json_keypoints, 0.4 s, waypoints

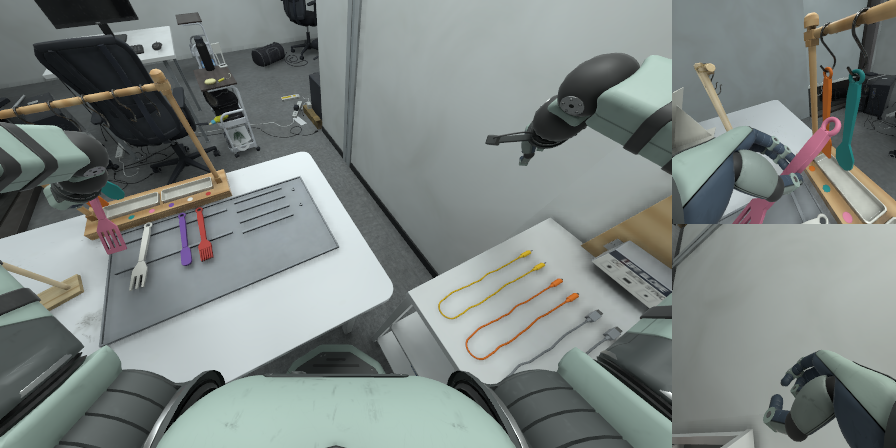R 562 -446 272, 2 -32 -95, 87 -46 17, 7, tips 15 25 90, 15 53 92, 6 36 62, -8 34 56. L 494 598 214, 56 28 -78, 42 -91 -2, 12, tips 13 -27 104, 19 -51 106, 5 -52 105, -8 -36 47. Base. Head 0 55. Camera 126 0 618, 57 0 -82, 0 -100 0
{"right": {"points": [559.3, -407.5, 385.5, 550.2, -439.5, 269.4, 573.8, -451.8, 274.1], "thumb": [14.8, 25.2, 90.4], "index": [15.0, 53.1, 91.5], "middle": [5.7, 36.4, 61.7], "ring": [-8.2, 33.8, 55.5]}, "left": {"points": [426.1, 565.1, 307.4, 500.4, 584.0, 213.7, 487.0, 612.8, 214.3], "thumb": [12.5, -27.2, 104.2], "index": [19.5, -51.4, 105.6], "middle": [5.4, -51.8, 105.1], "ring": [-8.3, -35.9, 47.0]}, "base": [0.0, 0.0, 0.000], "head": [0.002, 0.960]}

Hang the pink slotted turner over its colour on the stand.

{"right": {"points": [559.4, -408.8, 385.5, 550.4, -439.9, 269.1, 573.9, -452.4, 273.8], "thumb": [14.9, 25.0, 90.5], "index": [14.7, 53.6, 91.5], "middle": [5.7, 37.1, 61.0], "ring": [-8.2, 33.8, 55.4]}, "left": {"points": [430.1, 541.5, 334.3, 523.7, 575.5, 266.6, 515.1, 593.6, 266.8], "thumb": [14.6, -41.3, 99.7], "index": [18.4, -43.8, 102.4], "middle": [5.0, -45.3, 102.6], "ring": [-8.3, -34.2, 48.4]}, "base": [0.2, 0.6, 0.000], "head": [0.016, 0.953]}
